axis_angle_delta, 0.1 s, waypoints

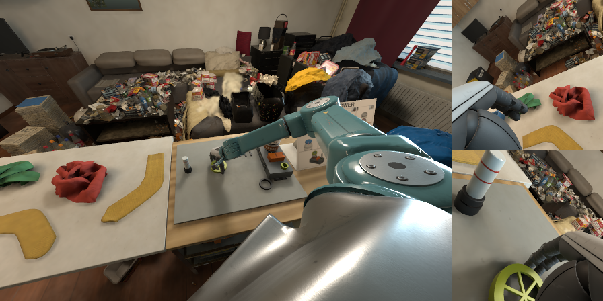R 484 -339 26, 1 0 -100, 98 -18 1, 76, tips 15 2 124, 21 92 125, 4 93 125. L 449 250 526, 0 0 -100, -100 0 0, 96, tips 15 12 123, 21 -106 124, 4 -106 125. Head -42 45. Camera 104 -54 594, 53 -47 -70, -67 -75 0

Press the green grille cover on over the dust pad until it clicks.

right position: -0.2 -0.3 1.1; rotation: 0.84 0.36 -0.40 0.5; gripper: 5.7; thumb: 0.1 3.3 -0.3; index: -0.1 -2.1 -0.1; middle: 0.0 -1.3 -0.1
left position: 0.0 0.0 0.0
head: 0.1 0.0
